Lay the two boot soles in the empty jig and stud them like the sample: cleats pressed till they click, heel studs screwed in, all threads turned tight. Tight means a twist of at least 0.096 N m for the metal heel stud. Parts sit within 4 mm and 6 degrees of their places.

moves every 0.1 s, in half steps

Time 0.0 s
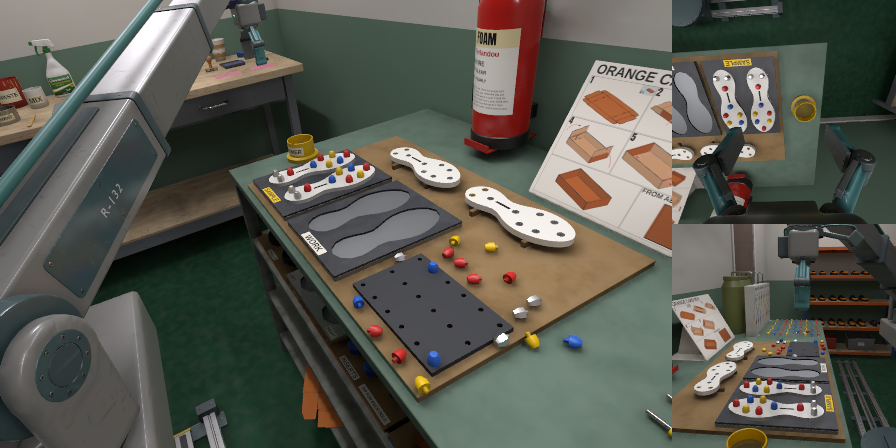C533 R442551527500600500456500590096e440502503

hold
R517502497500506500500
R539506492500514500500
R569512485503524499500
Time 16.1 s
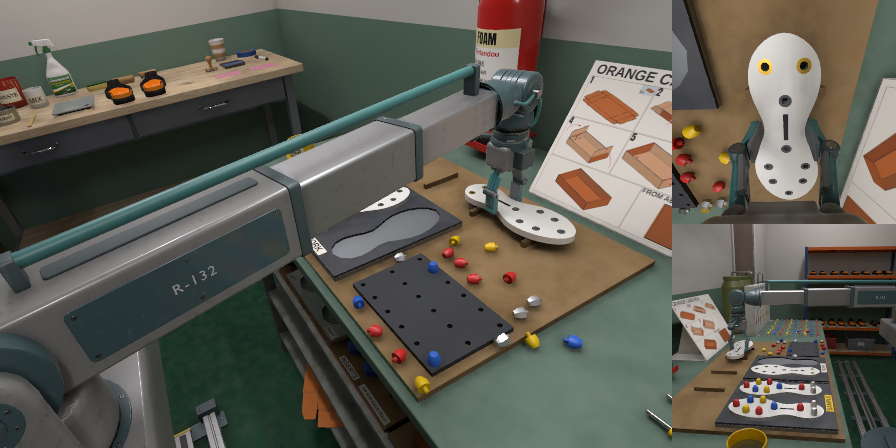C533 R572617439500600500588500548055e553561423

R429466487502454497500
R403470484502436497500
R384478479499422497500
R380486479499418497500
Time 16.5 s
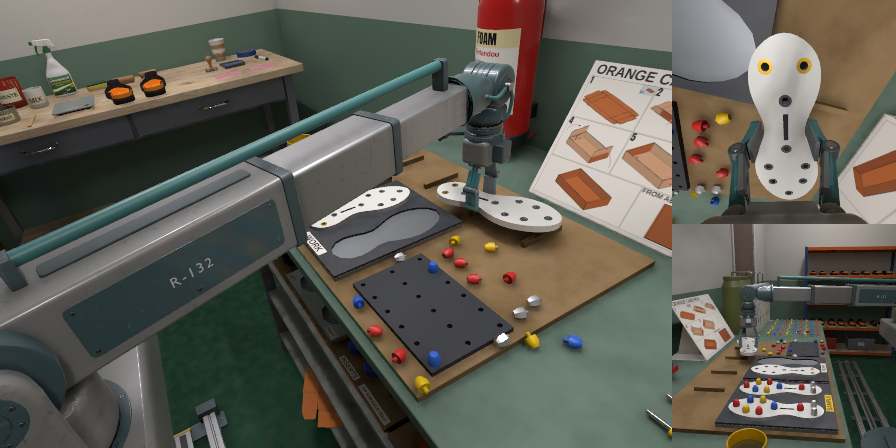C533 R557612436502600502567497574055e538556419

R377492480498414499500
R377496480498414499500
R376498478497414501500
R377500480497414501500
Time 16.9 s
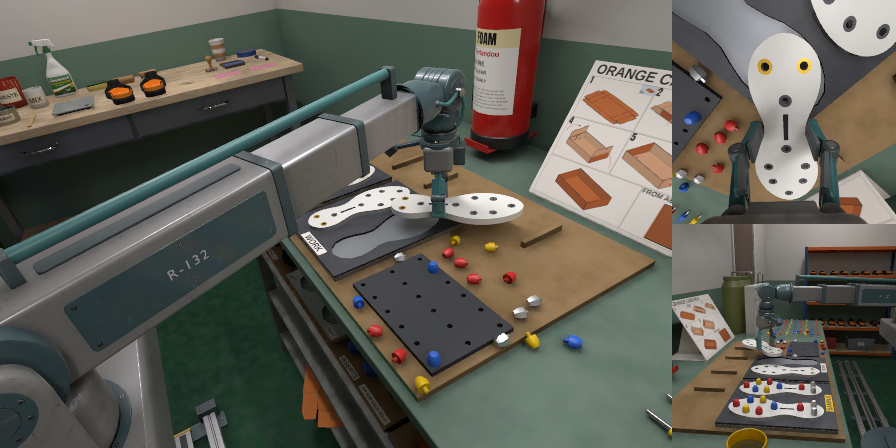C533 R536611433503600502522498598055e517556414

R377504480497412501500
R380506479497414501500
R391510481497422501500
R408514483497434501500
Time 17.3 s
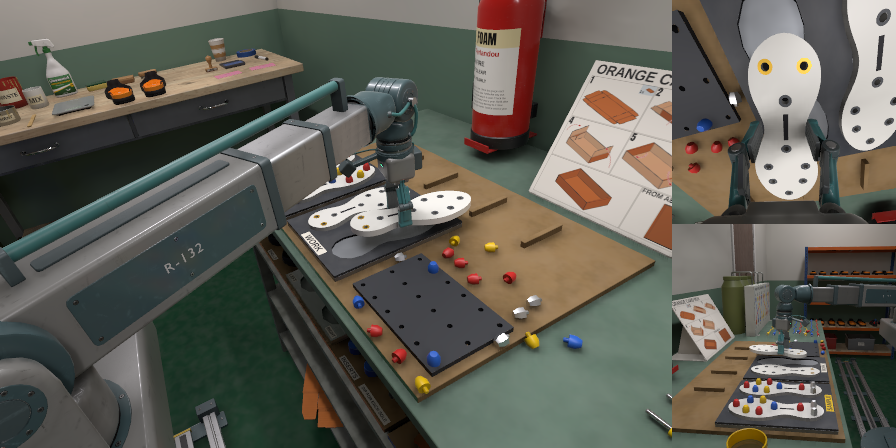C533 R515612429502600501471499596055e499556409

R434516488496456502500
R458516492
R479512496
R491506499499498502500
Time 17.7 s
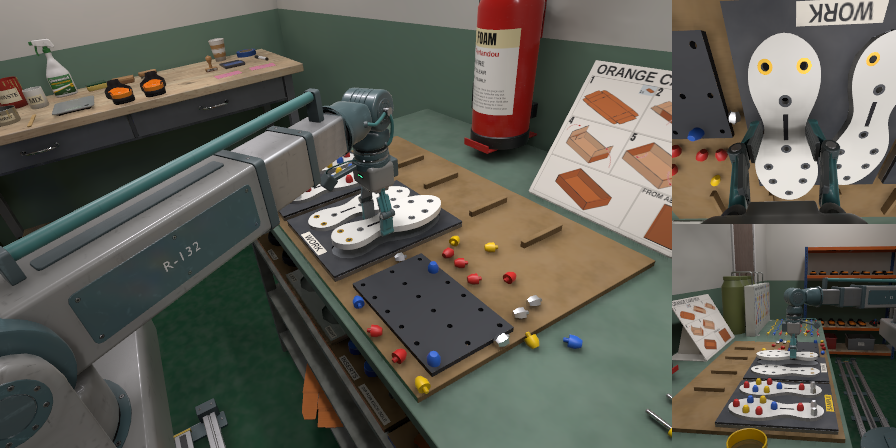C533 R506615428501600500453501588055e491559408

hold
hold
hold
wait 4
R500512500503500499500
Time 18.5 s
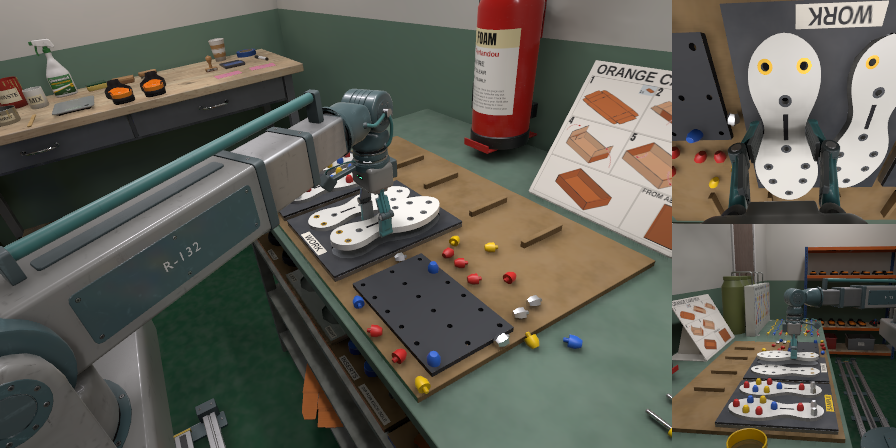C533 R506615428500600499453501588055e491559408

R500522500
R500526500
R500520500
R500516500
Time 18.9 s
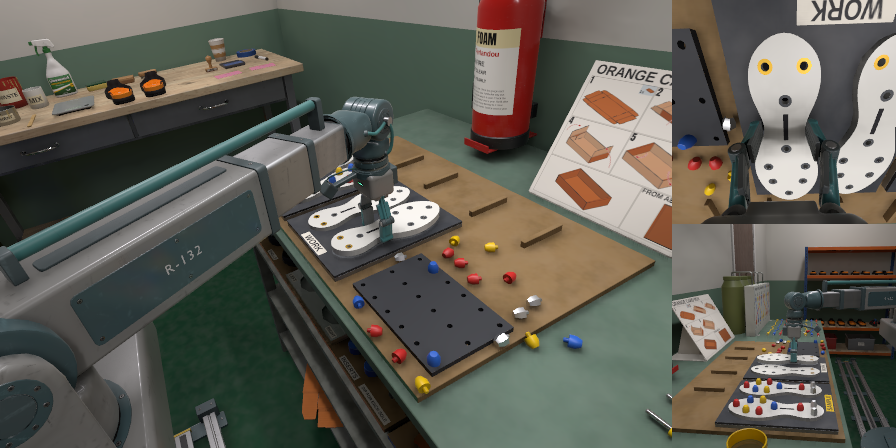C533 R506619428500600501453500588055e491562407

R500512500
R500508500
hold
hold
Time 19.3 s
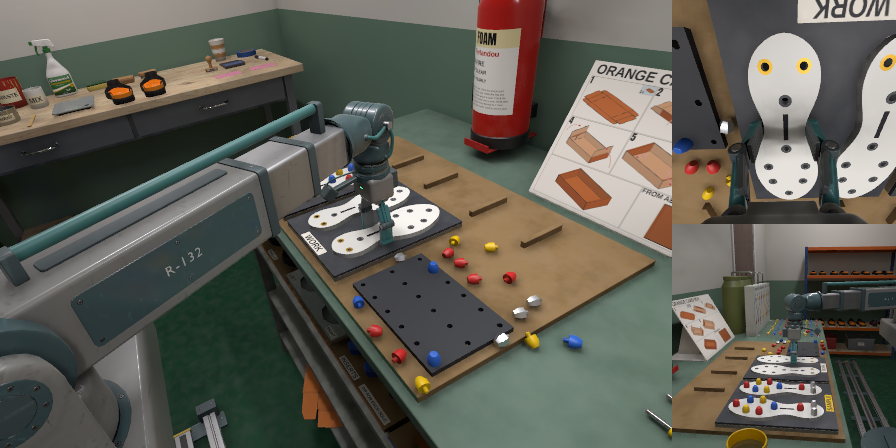C533 R506621428500600500453500588055e491563407

R500502500500498500512
hold
hold
hold
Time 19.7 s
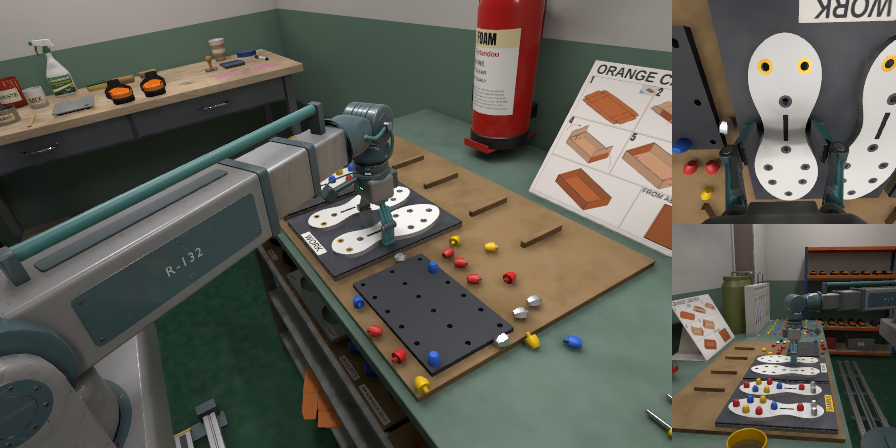C533 R506621428500600500452500588067e491564407

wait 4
R500496500
R500486500e498486499
R500468500e498468499
R500450500e498450499
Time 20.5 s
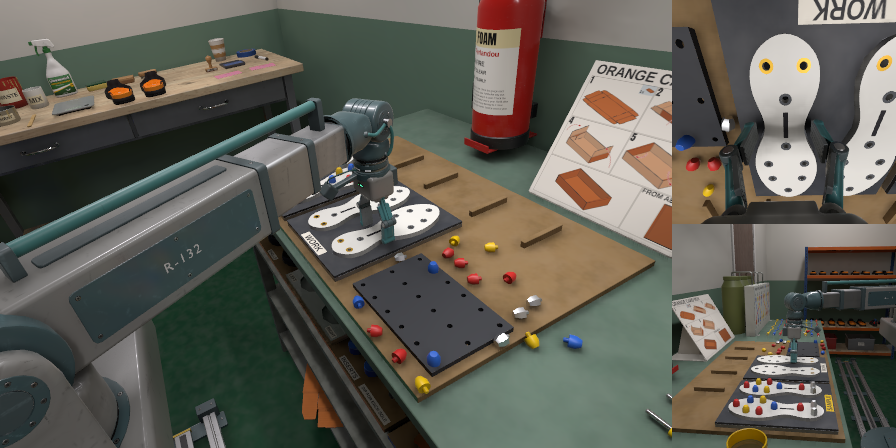C533 R506618428500600500452500588067e491561407

R500438500e498438499
R500434500e498436499
R500440500e498442499
R500452500e498452499
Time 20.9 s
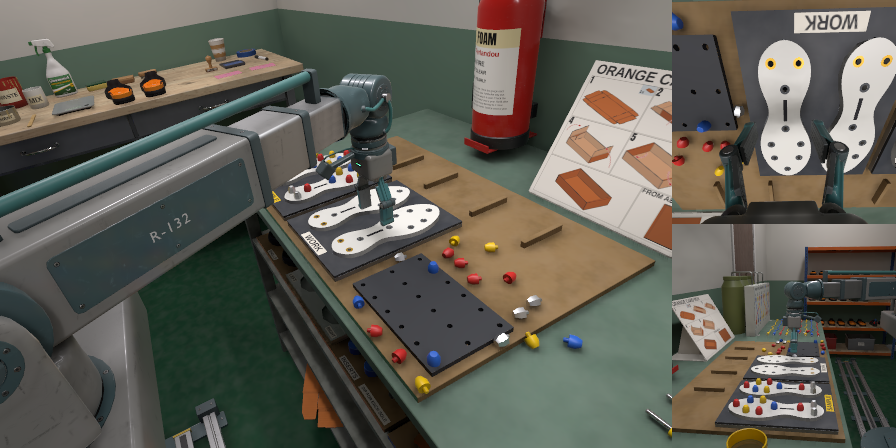C533 R506608428500600500452500588067e491551407

R500452500e498452499
R500454500e498452499
R500452500e498452499
R500460500e498458499
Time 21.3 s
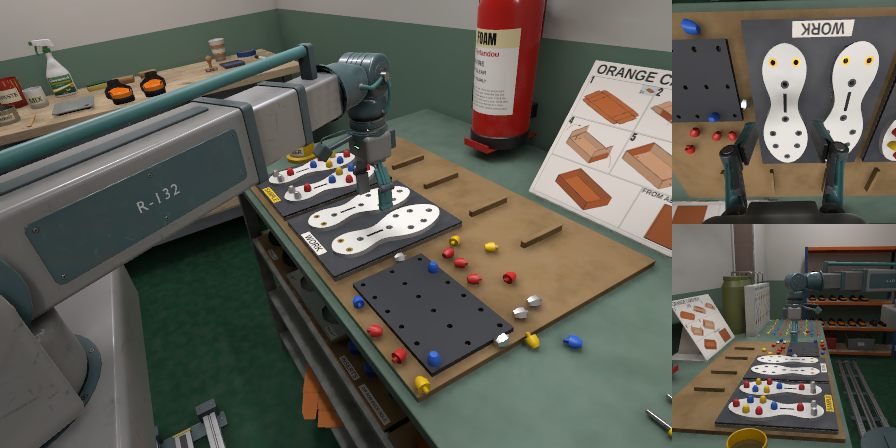C533 R506599428500600500452500588067e491542407

R500472500e498470499
hold
hold
hold
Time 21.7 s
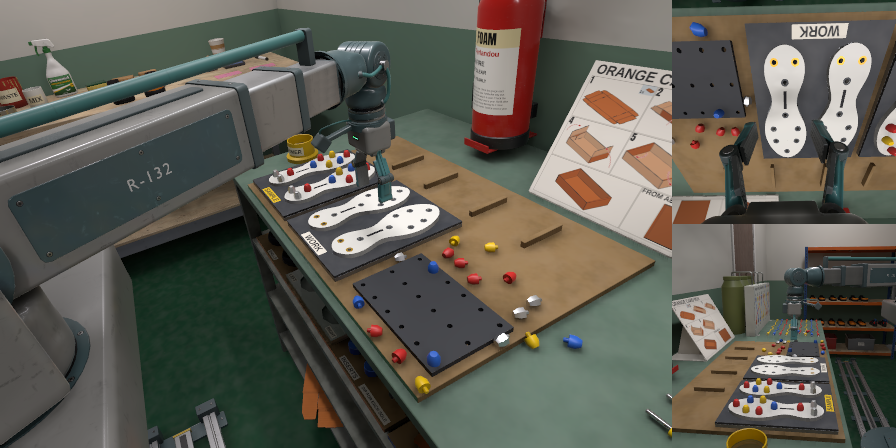C533 R506596428500600500452500588067e491539408

R499496497
R504484483
R510470466
R521464435499500502500
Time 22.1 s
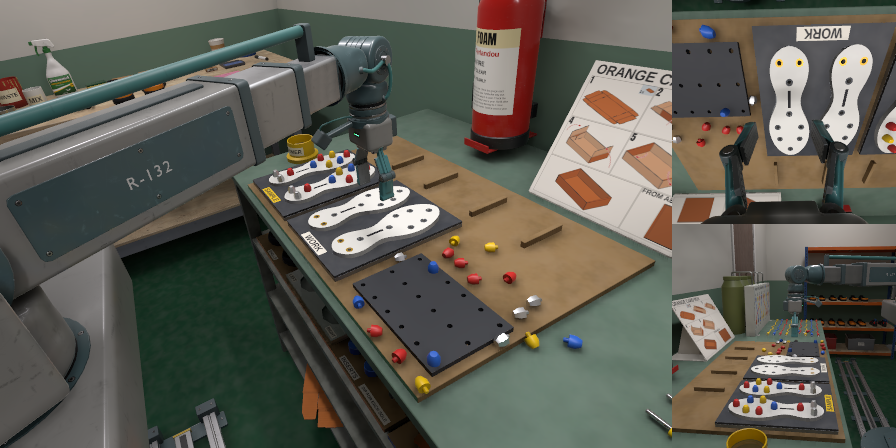C533 R507593424500600500452500588067e491537405

R530468407496498507460
R536478387493498510460
R537484381491498513460
R537492378490500515460
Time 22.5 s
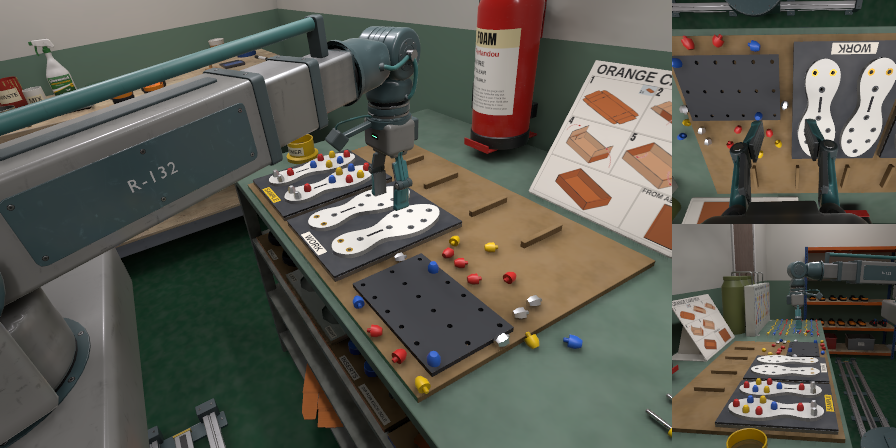C533 R513589405494600497452500587046e497533391

R536498383489502517460
R532502392489502517461
R529506409493502514500
R520508432493502510500
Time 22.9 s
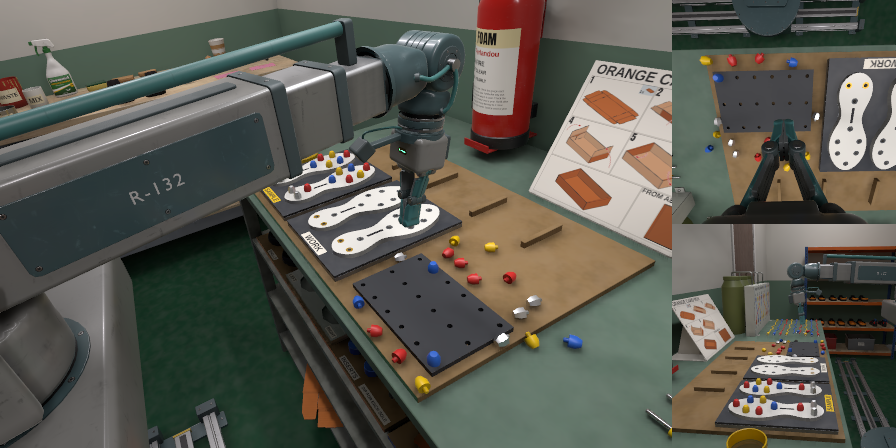C533 R518589389485599493452500588000e506534378

R514510457496504507500
R507508478
hold
hold
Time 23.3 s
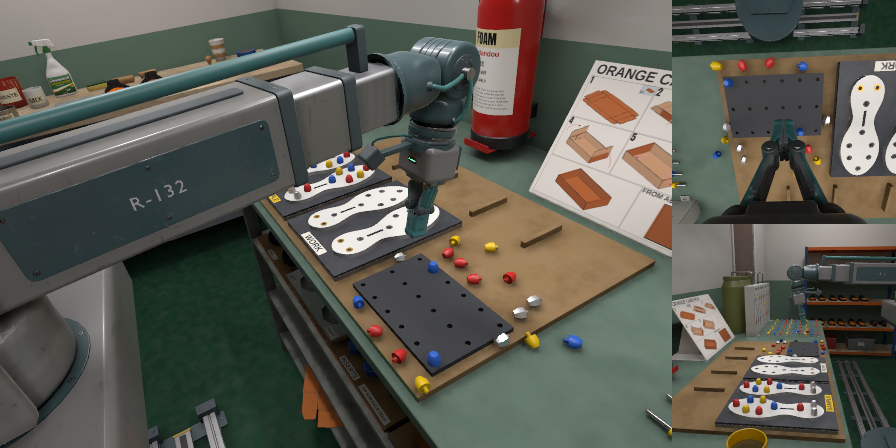C533 R520591383482598491454500589000e509535374

hold
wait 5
R522502488505488503532
R545506475510472507500
R571510460521446511500
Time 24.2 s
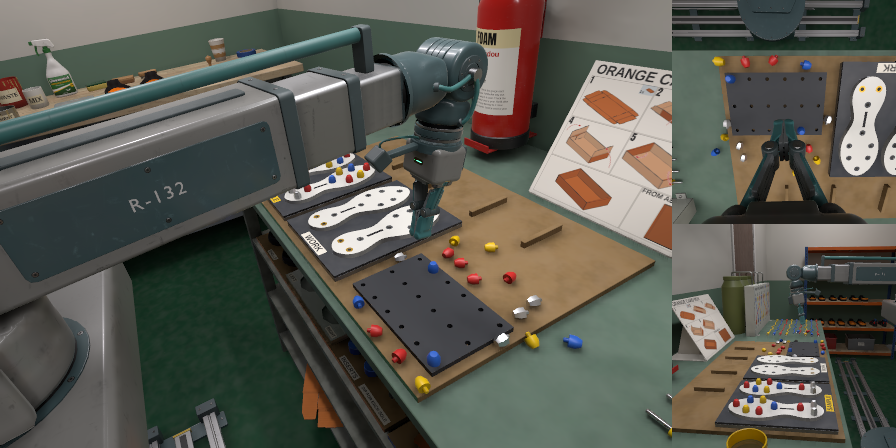C533 R523591382481598492449497586000e512536372

R586514453528426516500
R593516449535412516500
R594520447541406515500
R593522449543404511500
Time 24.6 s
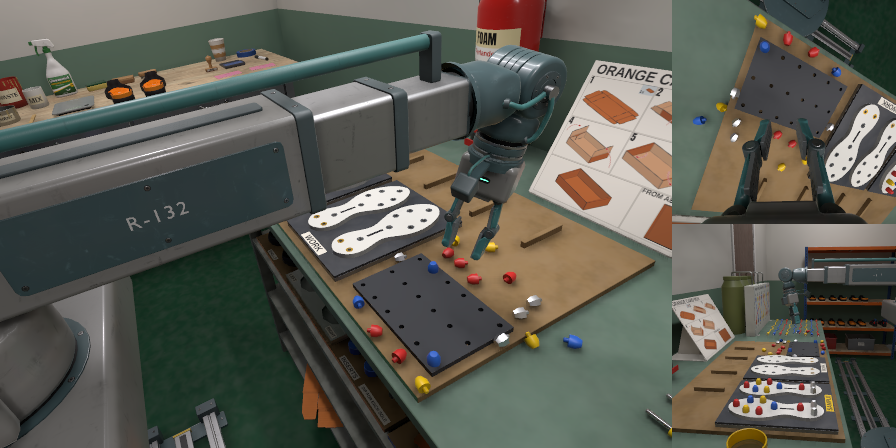C533 R538594373474597501417477551032e530538362

R593526449545404508500
R590528449547404505500
R589532451549406501500
R586538453550406500500
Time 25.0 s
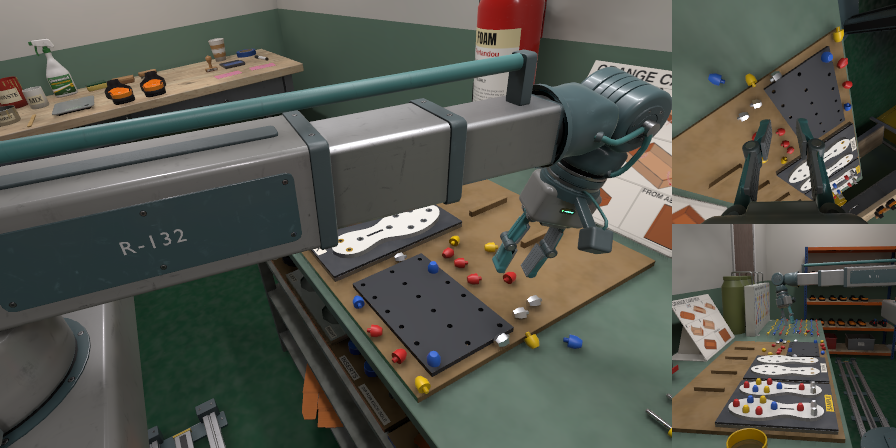C533 R554598365467594511406468491032e549544351

R583542454553408496500
R578552458554410494500
R571558460555412493500
R559564469552416493500
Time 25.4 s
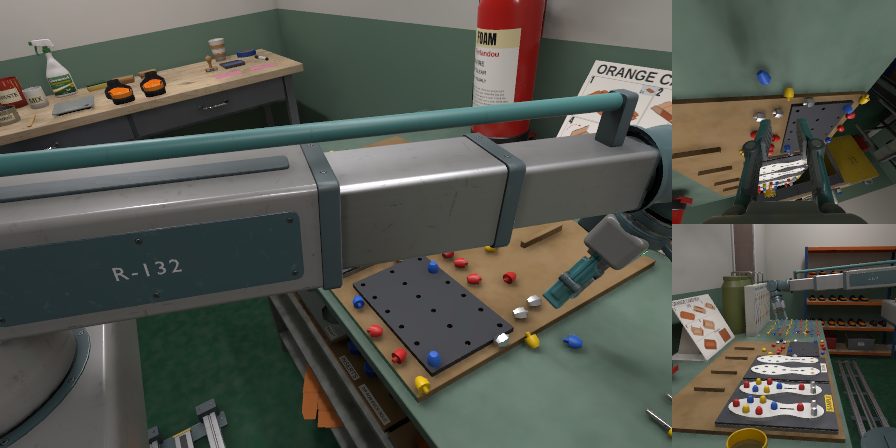C533 R567607357460589521426482435032e566553340

R544568476548426493500
R526558486533450497500
R513544492
R505526496506492502500
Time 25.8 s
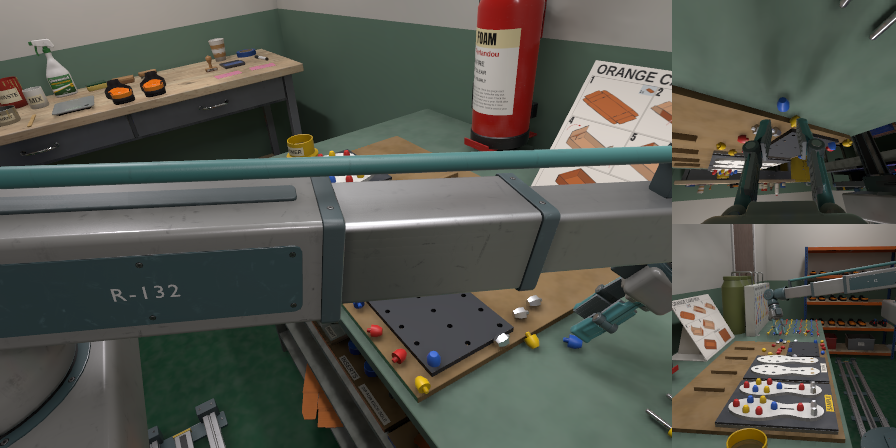C533 R573617354454585525452500412032e575564335

hold
hold
hold
hold
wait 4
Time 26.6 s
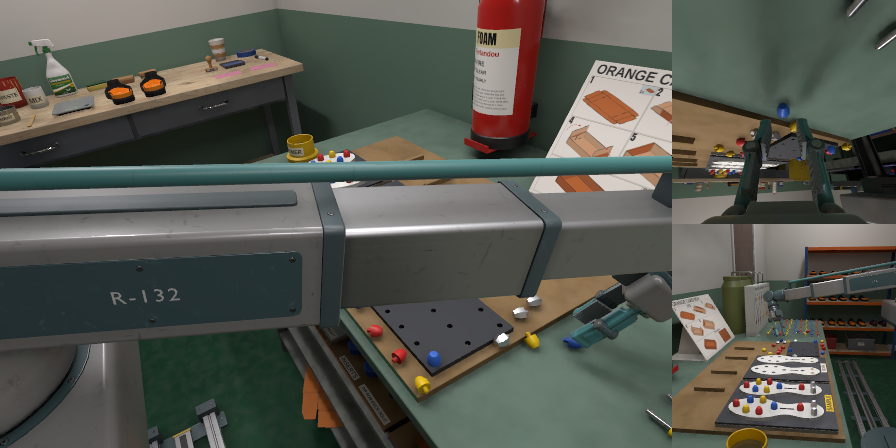C533 R573619354454585526452500412032e575566335

R499518502498498499500
R498534503498496499500
R499540504
R501534503
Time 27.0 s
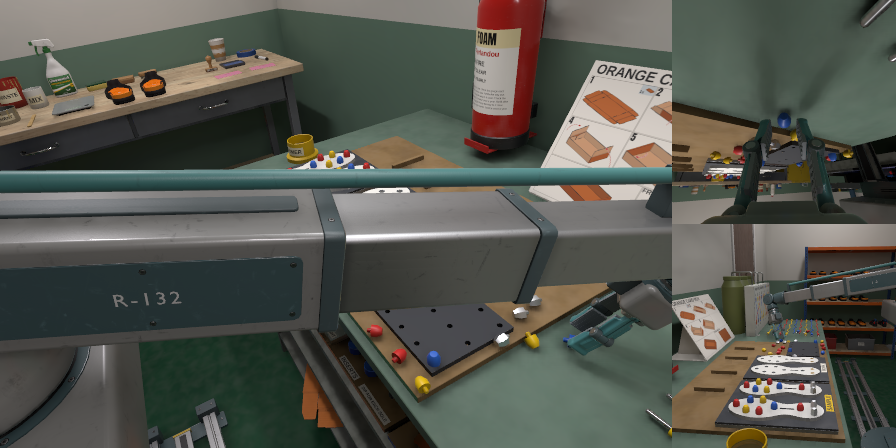C533 R573624354454585524454500411032e575569336

R500524500
R500516500
hold
R500504500
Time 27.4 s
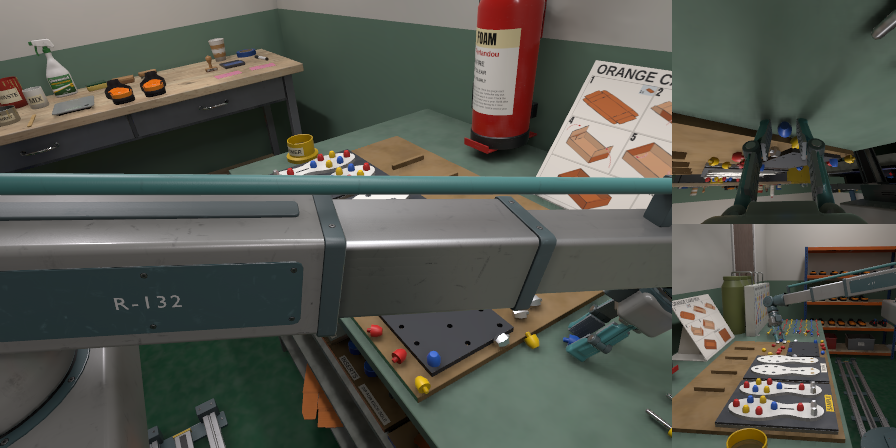C533 R573626354454585524454500411032e576572336

hold
R500502500500500500490
R500502500500500500468
hold
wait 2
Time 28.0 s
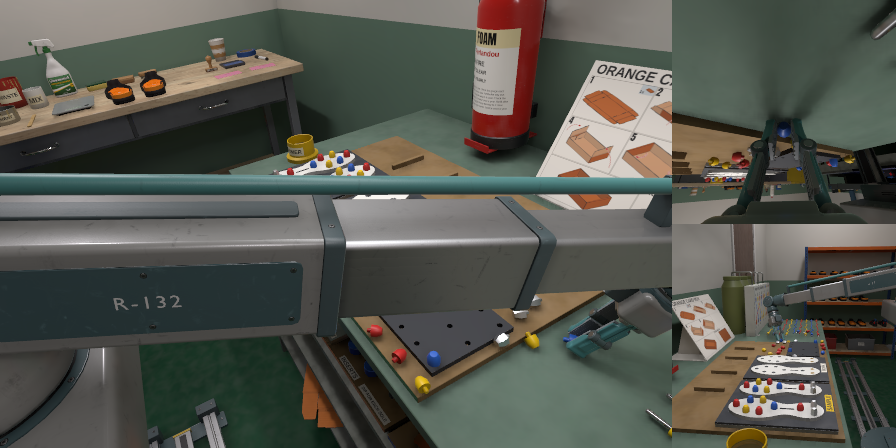C533 R573626354453585524454500411018e576572336

hold
hold
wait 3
R500496500
R499488502
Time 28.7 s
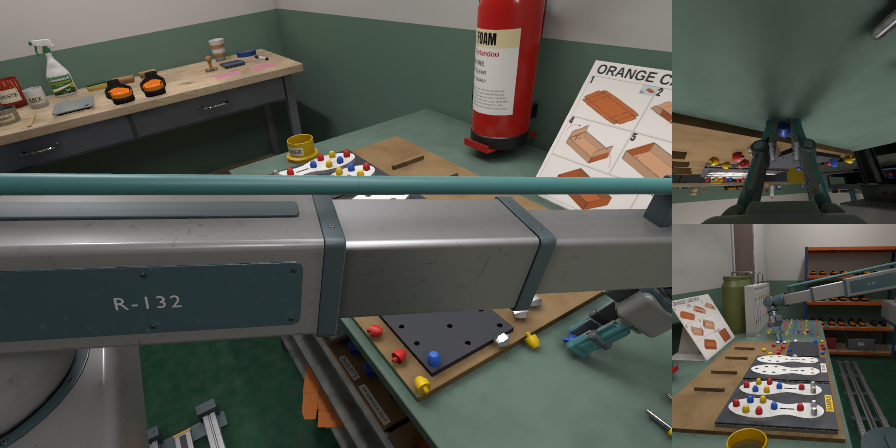C533 R573626354454585524454500411017e576572336

R492472509492500497500
R482458520484500492500
R469452537473500487500
R456456553465500484500
